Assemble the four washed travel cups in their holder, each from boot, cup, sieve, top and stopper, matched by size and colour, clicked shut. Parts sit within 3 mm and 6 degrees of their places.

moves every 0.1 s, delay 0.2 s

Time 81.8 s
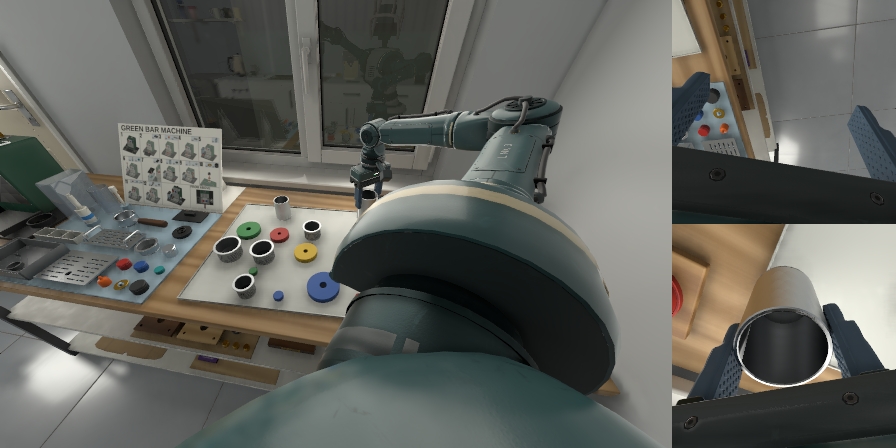C541 R526602393500600501415500447060e572529338 L398544274499600500451499413110e405501200 E440540

R555492501
R555492505
R553492512
R551493518
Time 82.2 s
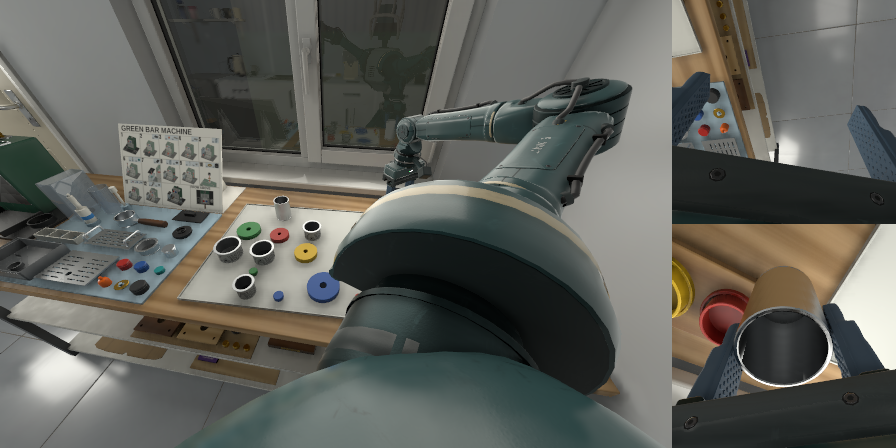C541 R549599392500600500416500446060e581522328 L398544274499600500451499413110e405501200 E440540

R546496523
R541500524
R529506519
R516511511
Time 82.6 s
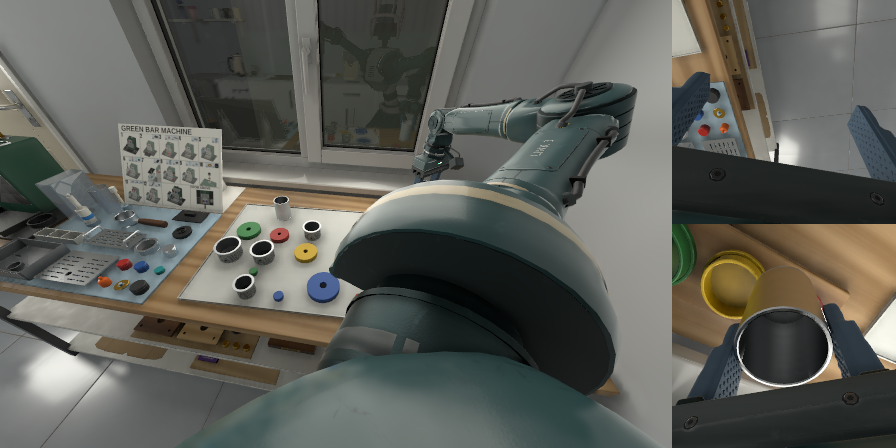C541 R569597400499600500416499447060e582523327 L398544274499600500451499413110e405501200 E440540

R505509505
hold
hold
hold
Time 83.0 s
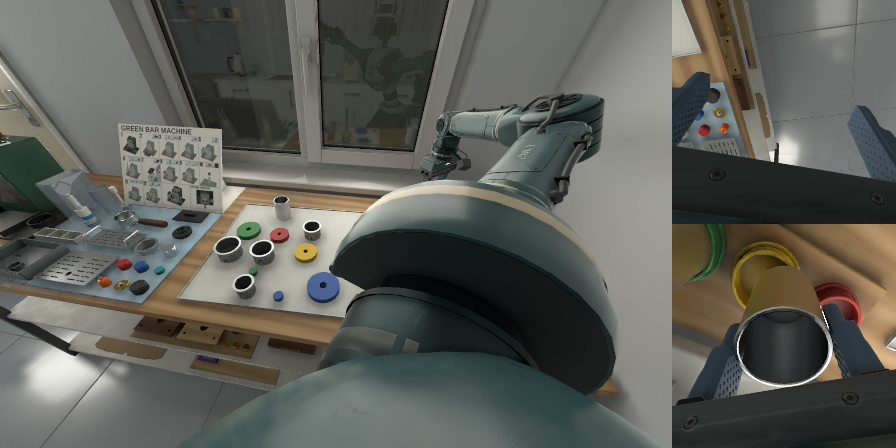C541 R576600404500600500416500446060e580527331 L398544274499600500451499413110e405501200 E440540

R508501499
R516503499
R515505499
R508507500
R503508500
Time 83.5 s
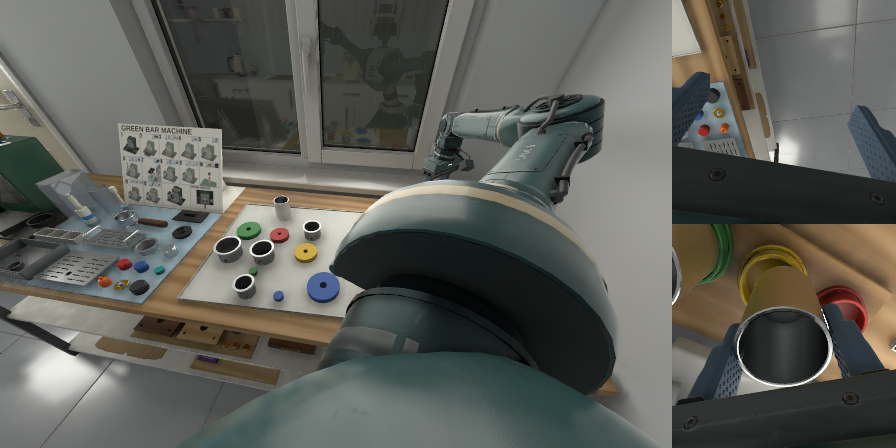C541 R580601404500600500415500447060e580528331 L398544274499600500451499413110e405501200 E440540

R501509500
R500510500
R500510500
R500510500
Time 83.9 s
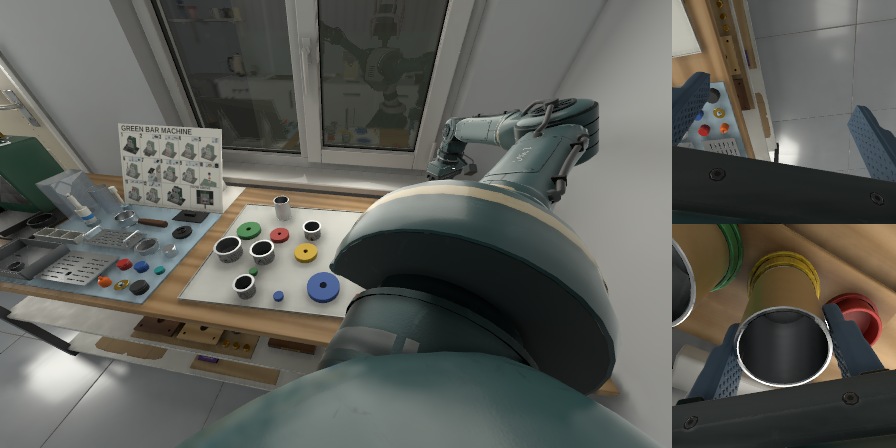C541 R581605404500600500416500447060e580529332 L398544274499600500451499413110e405501200 E440540

R500510500
R500510500
R500508500
R500504500
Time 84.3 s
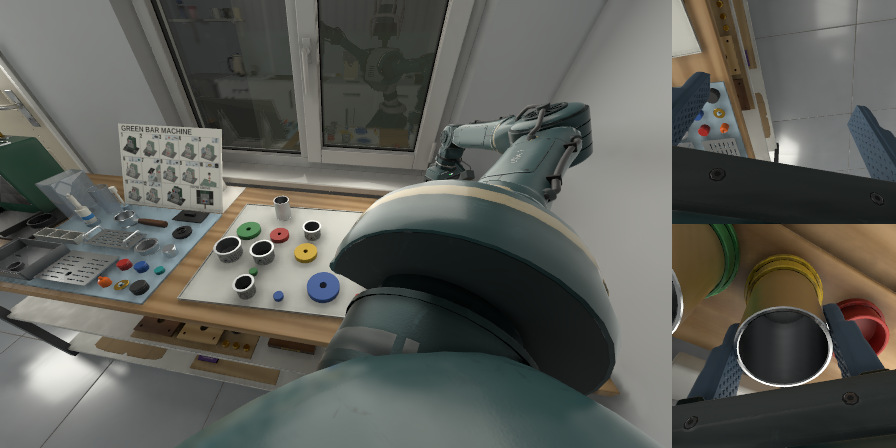C541 R581609404500600500415500447060e579530332 L398544274499600500451499413110e405501200 E440540

R500501500
hold
hold
R500501500500500500511
hold
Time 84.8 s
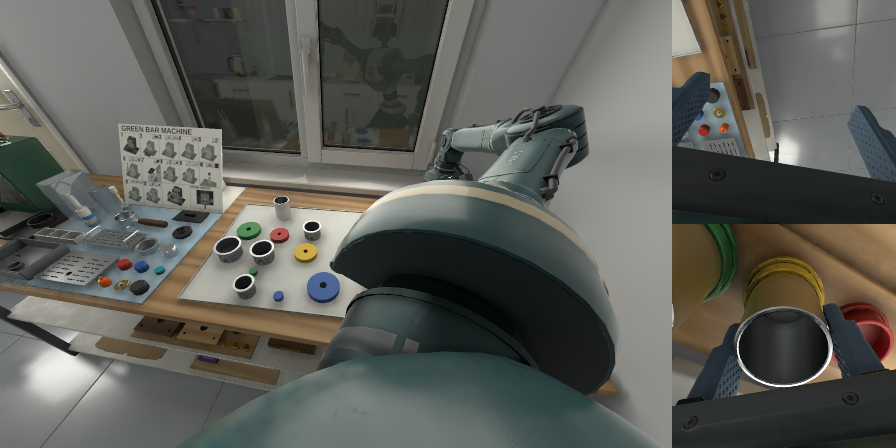C541 R581611404500600500415500447060e579531333 L398544274499600500451499413110e405501200 E440540

hold
hold
R500495500
R500487500
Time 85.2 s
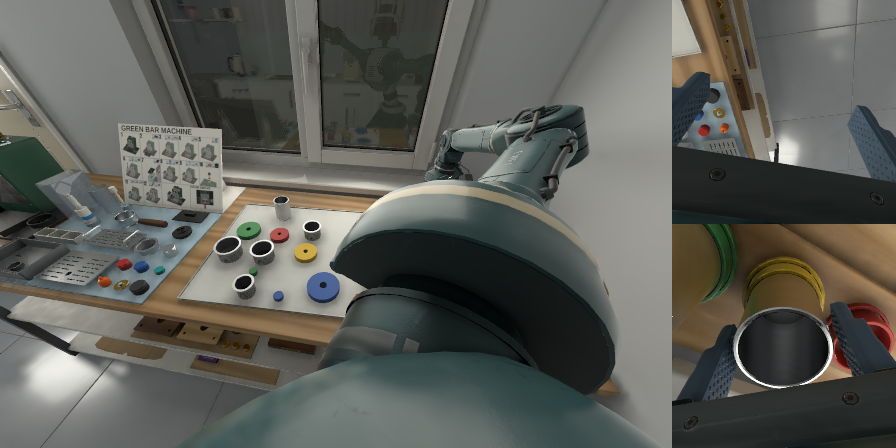C541 R581611404500600500415500447071e579531333 L398544274499600500451499413110e405501200 E440540

R500473500
R499458500
R498447500500500500496
R497444499
